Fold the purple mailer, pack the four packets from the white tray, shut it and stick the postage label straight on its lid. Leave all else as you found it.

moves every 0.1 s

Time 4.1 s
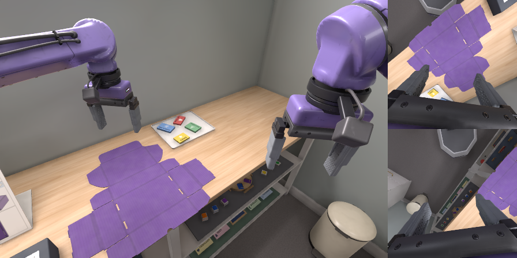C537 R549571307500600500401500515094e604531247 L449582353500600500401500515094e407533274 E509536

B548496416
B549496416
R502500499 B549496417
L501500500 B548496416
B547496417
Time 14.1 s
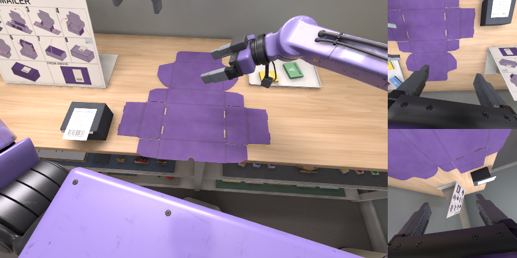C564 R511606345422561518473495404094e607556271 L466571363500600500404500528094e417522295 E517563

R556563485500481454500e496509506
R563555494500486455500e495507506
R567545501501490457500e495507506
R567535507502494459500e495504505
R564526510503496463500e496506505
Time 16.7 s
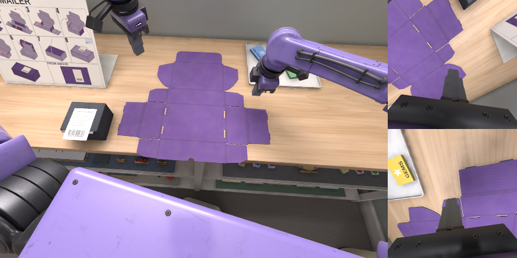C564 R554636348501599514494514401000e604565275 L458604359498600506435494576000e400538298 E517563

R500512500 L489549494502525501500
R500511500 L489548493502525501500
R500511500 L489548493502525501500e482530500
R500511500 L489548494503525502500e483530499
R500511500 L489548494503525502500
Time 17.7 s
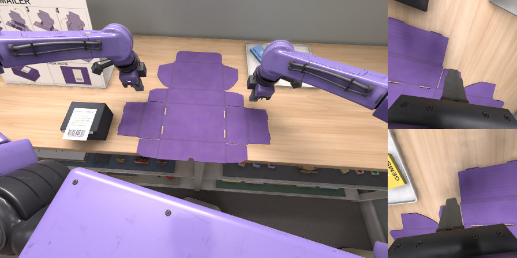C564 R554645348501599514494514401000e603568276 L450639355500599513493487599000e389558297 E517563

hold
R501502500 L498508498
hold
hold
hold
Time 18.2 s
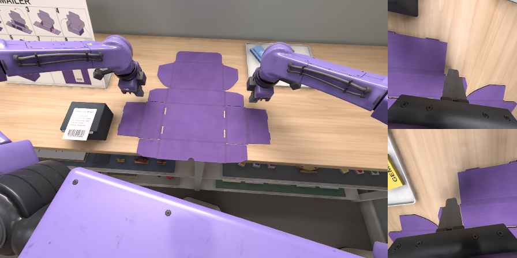C564 R554646348501599514494514401000e603569276 L449646354501599514506486599000e388560297 E517563

R500510501500499500500 L500511501
R499520502e498513502 L499520501
R499522502 L499522501e505506507
R500518501 L500517501e503505505
R500511501 L500511501e503504504
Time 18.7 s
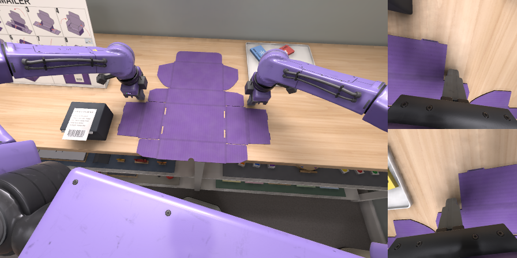C564 R554652348501599514495514401000e602573277 L449652354501599514506486599000e389561298 E517563

R500507500 L500507500e501502502
R500505499 L500505499e503502503
Le501501501
hold
R500500500
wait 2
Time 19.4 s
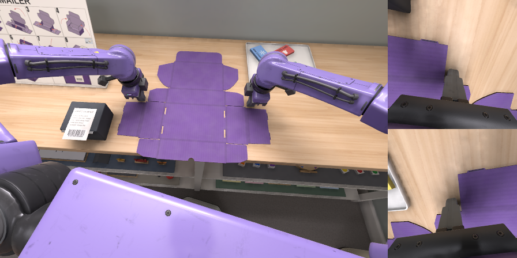C564 R554654348501599514495514401000e602574277 L449654354501599514506486599000e390561299 E517563

R500500493500503500500 L503500501500502500500
R501500485500505500500 L507500501500504500500
R501500479500507500500 L510500502500506500500
R502500476500507500500 L511500502500507500500
R501500475500507500500 L511500502500508500500
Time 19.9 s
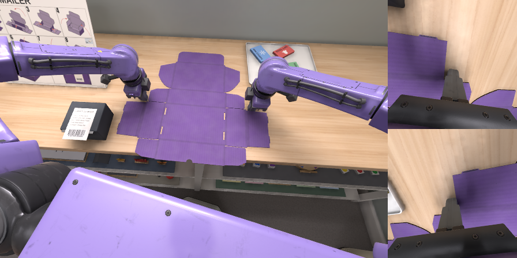C564 R554654342502599514488514402000e605572275 L451654355502599514512486598000e391561301 E517563

R502499476500507500500 L510499502500507500500
R503495483 L506496503500505500500
R504492492e507498494 L502492504500503500500
R504492498e504498496 L500492504
Re502500498
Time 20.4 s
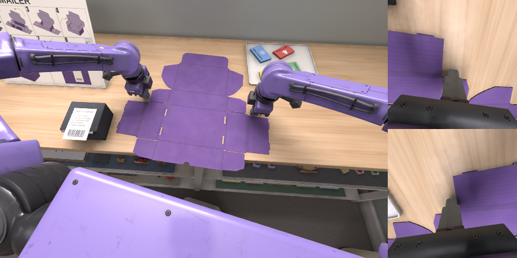C564 R556651338503599514483514402000e608569272 L453651356503599514517486597000e392559302 E517563

hold
hold
hold
hold
R491488492501500500540 L504491497500500500540
R480478484502500501540 L508483493500500500540
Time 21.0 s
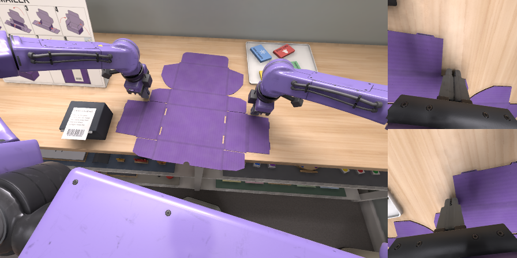C564 R555649337502599514483515402018e609568272 L453650356503599514518486597021e392559301 E517563

R468476473505500501540e501483497 L515480488499500498540
R462483466507500501540e502487497 L520484483497500497540
R458491461508499501540 L525491480496501495536e504495503
R457495460509499502500 L527497480496501495500e505498505
R456497459509499502500 L528500479495501494500e505501505
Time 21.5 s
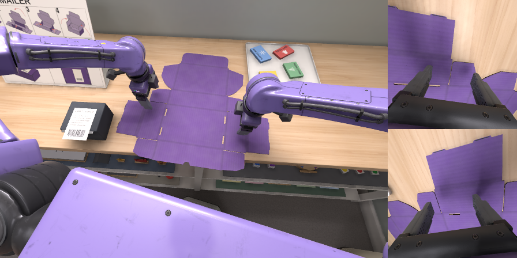C564 R542645325501597523483523404082e609564271 L460646350506599511517488598082e393557302 E517563

R455497458509499502500 L528501479495500494500e508500507
R455497458509499502500 L528502478495500494500e508499507
R455497458509498502500 L529502478495500494500e508499507
R456497458509498502500 L529502478495501494500
R456498458509498502500 L528502479496501494500
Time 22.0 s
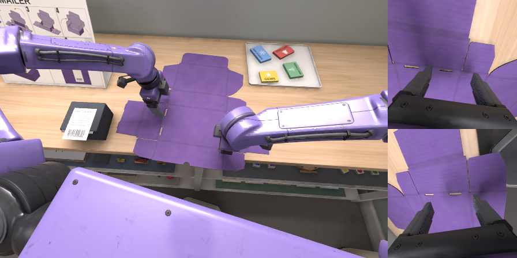C564 R523643308498593536485535408082e602561276 L472646342515599504517494598082e396557304 E517563

R456497458509499502500e461493522 L528502478496501494500
R456498459509499503500e456495522 L528502478495500494500
R456502462509499503500e452500523 L528502478495500494500
R459510468508499502500 L528503479495500494500
R469524485506499502500 L525508481496501495500
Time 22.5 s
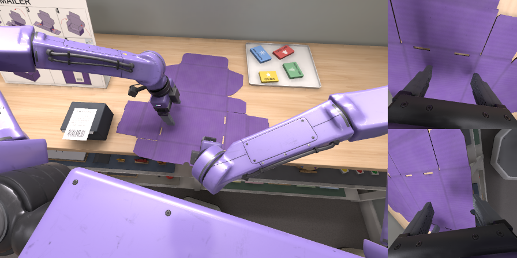C564 R508644294495589546485545412082e585559284 L482648334521598499517498598082e400557308 E517563

R480535502 L521513484497501495500
R490533511 L514515490
R496524511e494518504 L508514494e505509505
R499514507e498512501 L503512498
R499508505e501508501 L501511499
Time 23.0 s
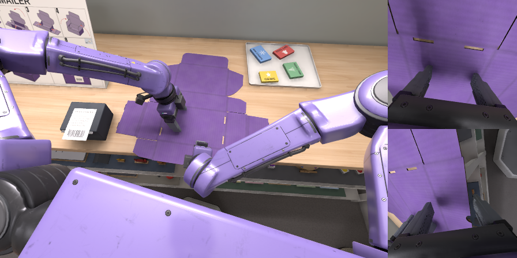C564 R503654296494587548485547413082e578566287 L488652330525597496518500598082e403559310 E517563

R499505503e500507500 L500508499
R500503502e499504500
hold
hold
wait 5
R501500502
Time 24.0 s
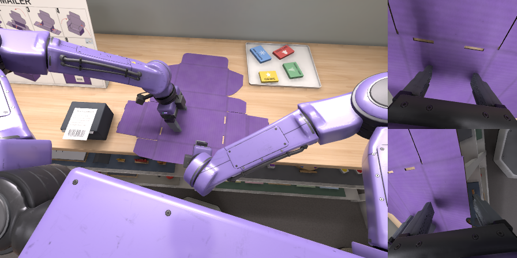C564 R503655297494587548485547413082e578567288 L488653331525597496518500598082e404559311 E517563

hold
hold
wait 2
R501500505500498500500
R502498509500496500500
R502492510
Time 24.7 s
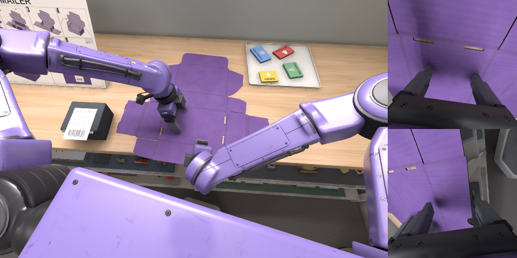C564 R503655298493587548486547413082e579567288 L488653331525597496518500598082e404559311 E517563

R502485508499498500500
R501479507496499501500
R501477510493500501500e516488494
R502478514488500502500
R502481516484500502500
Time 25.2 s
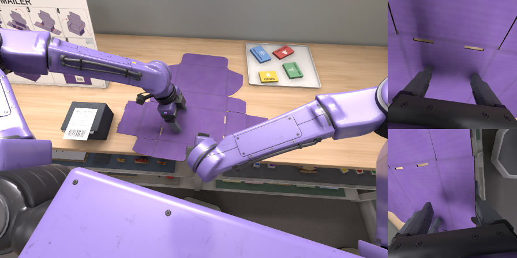C564 R504650300492590544488543410084e584563286 L488653331525597496518500598081e404559312 E517563

R502485518481500503500
R502488519479500503500
R501491520477501504500e512509496
R501495520476501504500
R501498519476501505500
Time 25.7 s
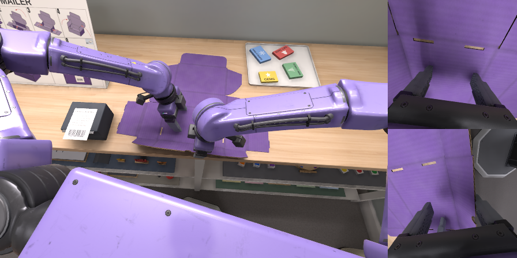C564 R505645305490598518487517402084e589564284 L488653331525597496518500598080e404560312 E517563

R501500517477501505500
R501501513483501504500
hold
L499508499500500500500
hold
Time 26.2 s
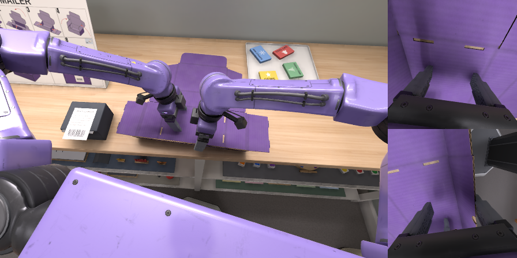C564 R505644309485599493486491401083e589568285 L488653331525597496518500598080e404559311 E517563

hold
hold
R500501503501500499460
R500501503501500499460
R500504505501500499460
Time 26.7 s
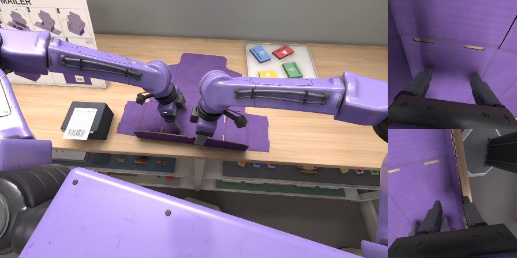C564 R505642310485599493487491401044e589567285 L488653331525597496518500598080e404559312 E517563

R500507504500500500460
R500508503500501500469
hold
hold
hold
hold
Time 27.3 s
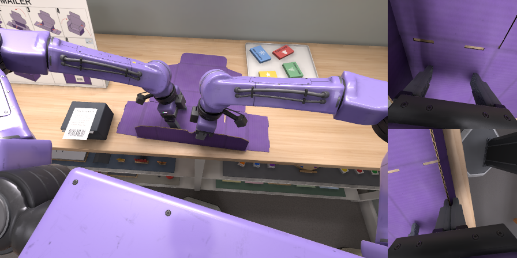C564 R505642310485599492487490401005e589567285 L488653331525597496518500598080e404559312 E517563

hold
hold
hold
hold
hold
R500507504502500500500
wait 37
L499500500
L497492500
R500507503 L486481501500498501500
R500507501 L473472504501496502500
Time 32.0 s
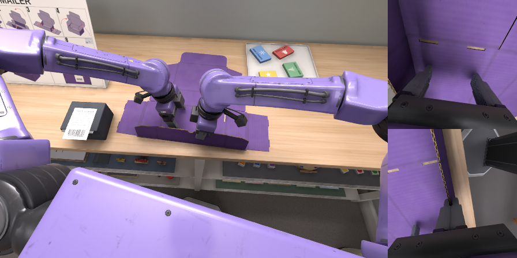C564 R505642309485598492487490401004e589567285 L486650331525597496517500599082e402558310 E517563

R500507499 L458476506
R500506498502501499500 L447485507500497502500e455512462
R500506498 L440494508499499502500e452522457
R499505497 L437499508499500502500
R499505497501500500500 L436501507500500502500
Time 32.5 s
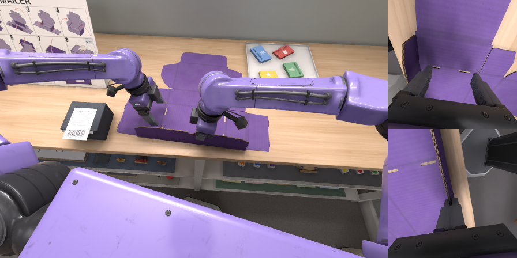C564 R505642308485599494486492401003e590566284 L466644333523597497514500599082e386562296 E517563

R499505496 L437501505500500502500
R499504496 L441501495500500502500
R499504495e501504500 L448502484
R499503495500501500500e501504500 L467502469500500502500
R499503494 L489501459500500503500
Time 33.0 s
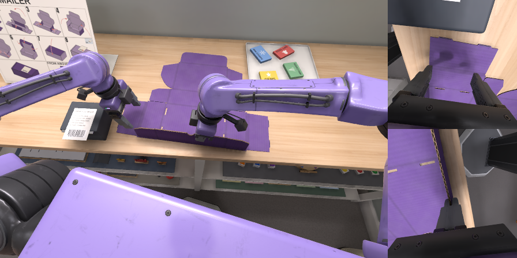C564 R505642307486599496486494401003e590565283 L446644328522598497514500599082e374579274 E517563

R499502493 L517501462500500504500
R499502493 L535500474500500505500
R500502495499500501500 L537500498
R500502497 L528501519
L521501533
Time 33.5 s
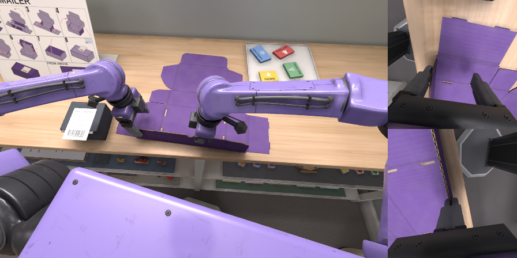C564 R505641305486599496486494401003e590565283 L456645323517599497514500599082e376574280 E517563

L520500537
L527499534
L533499528
L540499520e535476538
L543500510
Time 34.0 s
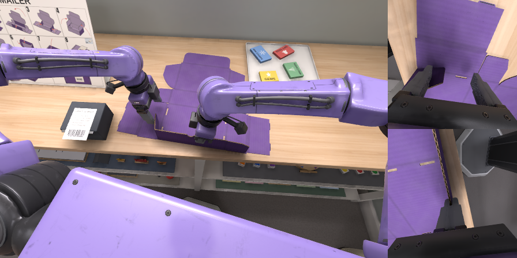C564 R505641305486599496485494401003e590565283 L465644334516599497514501599082e388560297 E517563

L543500498
L541501487
L536500476
L530500471
L520500475
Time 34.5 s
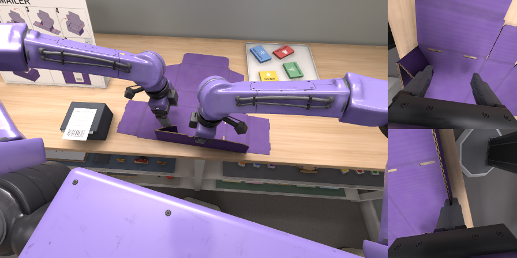C564 R505641305486599496485494401003e590565283 L481644328517599497514500599082e399554306 E517563

hold
hold
hold
hold
hold
R499501498503500501500 L506495517500500499500e504502504
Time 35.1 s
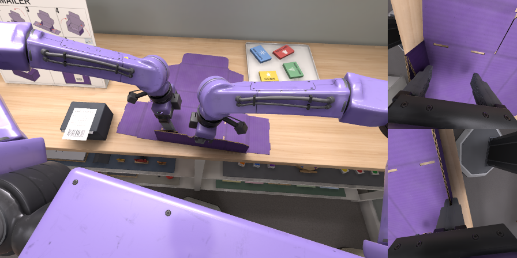C564 R505641305486599496486494401003e590565283 L483644326517598497514500599082e401553307 E517563

R499499497506500501500 L512489533500500498500e510502508
R499498496508500501500 L514484548500501497500
R500497495509500502500 L511483554500501495500
R501496495510500502500 L498484554499500494500
R501496495510500501500 L483486552499500492500
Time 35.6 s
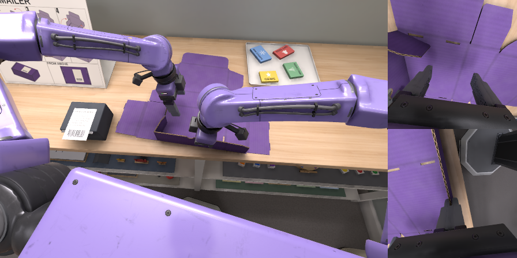C564 R505641304485599504486502401003e592563282 L487640339520598497515500599082e404554310 E517563

R500495495510501501500 L470489549499500492500
R499496495510501501500 L464490547499500491500
R500496495510501501500 L461491546499500491500e482516491
R500496496510500501500 L460492545499499491500e484517492
R501496496510500502500 L457497540499500491500
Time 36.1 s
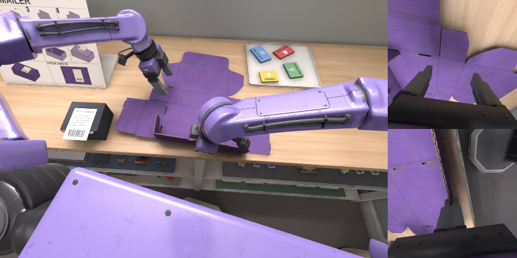C564 R505639302484597520484517403003e593559281 L474636359532595495515501599082e398560307 E517563

R501495496510500502500 L453502534499500491500
R501495495510500502500 L450510525499500491500
R500496495510500501500e503496498 L449518517499499491500
R500496495510500501500e501498499 L459530510499499492500
R500496495510500501500 L473539505500500494500
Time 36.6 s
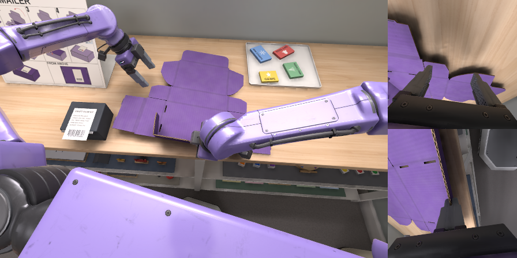C564 R505638301483593531484529406003e594557280 L457638369542590493515500599082e392566303 E517563

R500495496510500502500 L499540500500500496500
R501496496510500502500 L521533497500500499500
R501497497 L527514496501500504500
R501499498503500501500 L523497496502500509500
R500502501495500500500 L517487497502500511500
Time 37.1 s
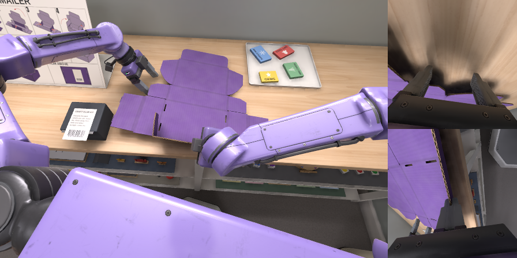C564 R506637299482589542483540410003e593556280 L459650369543590493515500599081e395568306 E517563

R498505505487499500500 L517485497502500509500
R497507509482498500500 L518487496501500507500e509491506
R497508511479497500500 L519489497501499506500
R497509511477497500500e499514504 L520488497501499505500
R497508510477498501500e495519506 L519488497501499506500
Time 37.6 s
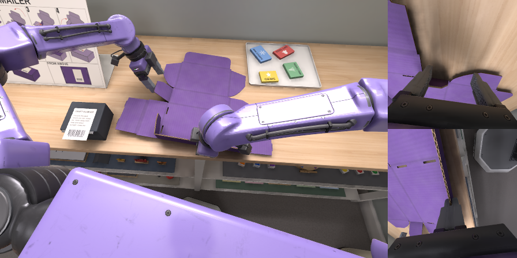C564 R506639302485596522484520403003e592558281 L466645368534594495515500599082e399564308 E517563

R497509509477498500500e494520507 L519488496501500506500
R497508508478498500500 L519488497501500507500
R498507506483499500500 L523490496501500508500
R498504504490499500500 L528493496501500509500
L533498494501500509500
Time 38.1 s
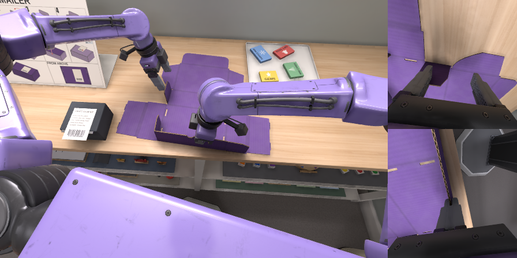C564 R505641305485599497486495401003e590564283 L474641367525597496515500599082e405559312 E517563

L534504494501500508500
L533511495501500507500
L530518496501500507500
L526524497
L522527497
